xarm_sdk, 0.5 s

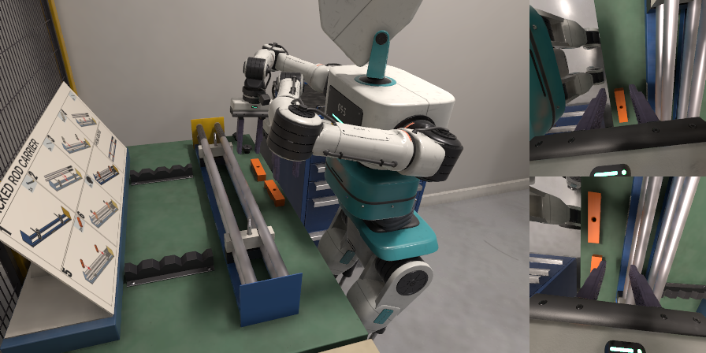R 347 -232 135, 9 1 -100, 100 3 9, 48. L 272 -48 140, 0 1 -100, 100 8 0, 48. Base. Camera 544 814 670, -20 -83 -51, -97 23 2
right.set_servo_cartesian([347.0, -232.1, 135.4, 174.6, -0.2, 92.0])
right.set_gripper_position(322)
left.set_servo_cartesian([272.4, -48.5, 140.3, -179.8, -0.5, 94.8])
left.set_gripper_position(316)
base.move(0.0, 0.0, 0.0)

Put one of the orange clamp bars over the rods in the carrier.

right.set_servo_cartesian([321.0, -334.6, 76.8, 179.3, 0.0, 91.0])
left.set_servo_cartesian([277.5, -138.8, 78.8, -179.9, 0.1, 95.0])
